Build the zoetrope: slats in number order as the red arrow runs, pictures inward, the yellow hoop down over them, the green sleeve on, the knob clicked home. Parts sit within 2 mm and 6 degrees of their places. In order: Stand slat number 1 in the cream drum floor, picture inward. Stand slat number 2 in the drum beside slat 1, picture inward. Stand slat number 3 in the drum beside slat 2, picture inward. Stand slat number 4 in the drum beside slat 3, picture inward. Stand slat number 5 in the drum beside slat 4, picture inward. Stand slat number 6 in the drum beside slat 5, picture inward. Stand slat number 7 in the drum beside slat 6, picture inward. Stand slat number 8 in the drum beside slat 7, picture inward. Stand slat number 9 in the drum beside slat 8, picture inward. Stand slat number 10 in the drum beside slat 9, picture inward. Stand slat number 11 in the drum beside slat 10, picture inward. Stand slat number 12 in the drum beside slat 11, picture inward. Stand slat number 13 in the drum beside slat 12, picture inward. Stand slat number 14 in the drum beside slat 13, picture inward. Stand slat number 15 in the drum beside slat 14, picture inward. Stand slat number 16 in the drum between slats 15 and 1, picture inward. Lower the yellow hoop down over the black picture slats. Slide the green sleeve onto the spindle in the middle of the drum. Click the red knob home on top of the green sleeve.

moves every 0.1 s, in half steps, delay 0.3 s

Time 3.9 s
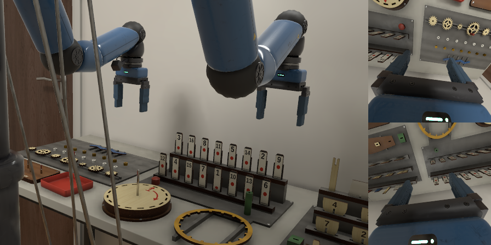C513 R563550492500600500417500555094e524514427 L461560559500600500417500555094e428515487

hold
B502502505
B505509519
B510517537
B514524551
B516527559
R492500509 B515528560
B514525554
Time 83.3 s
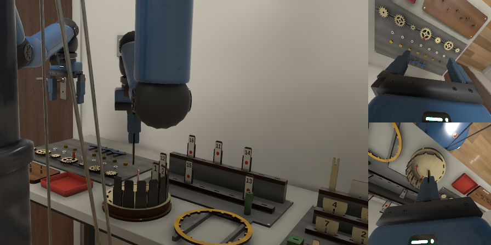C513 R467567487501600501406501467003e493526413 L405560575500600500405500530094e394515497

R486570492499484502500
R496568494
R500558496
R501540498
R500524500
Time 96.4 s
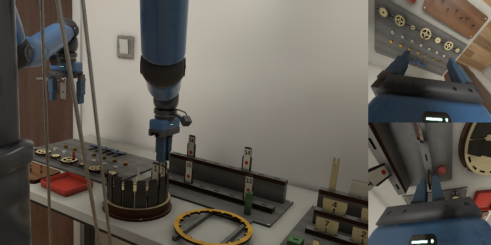C513 R489595541500600500445500416016e490516463 L405560575500600500405500530094e394515497

hold
hold
hold
R501496498
R501488498
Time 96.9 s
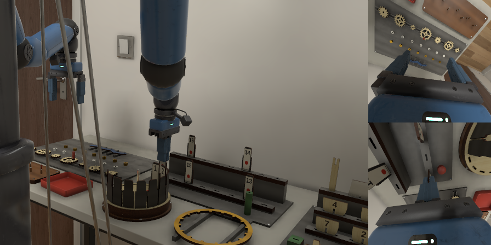C513 R489595541500600500446500416003e490516463 L405560575500600500405500530094e394515497

R499472497500494500500
R497454497500484500500
R490434487500468500500
R480416476500450500500
R468410460498430499500
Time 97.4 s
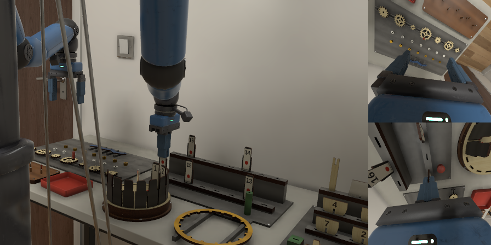C513 R489589540500600500451500413003e490517461 L405560575500600500405500530094e394515497

R455412443498414499500
R445428430498406499500
R437454420498400499500
R434492416500398500500
R434530416499398502500
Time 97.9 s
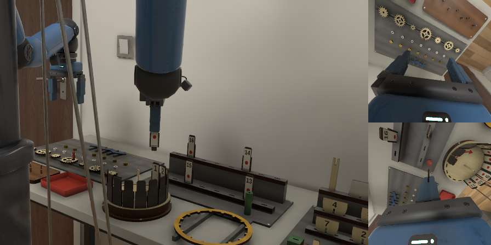C513 R477565526500600501526500404003e487522449 L405560575500600500405500530094e394515497

R437560420497404501500
R443580427500414500500
R453584438500428500500
R464572452499446502500
R477554468499466502500
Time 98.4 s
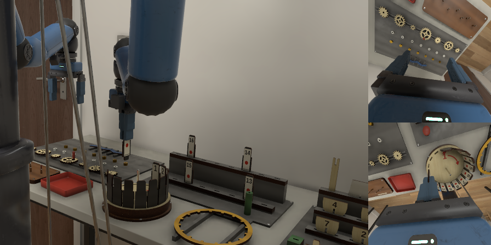C513 R462576506501600500589500454003e487526431 L405559575500600500405500530094e394515497

R488534484502482501500
R496518494
R498508499
hold
hold
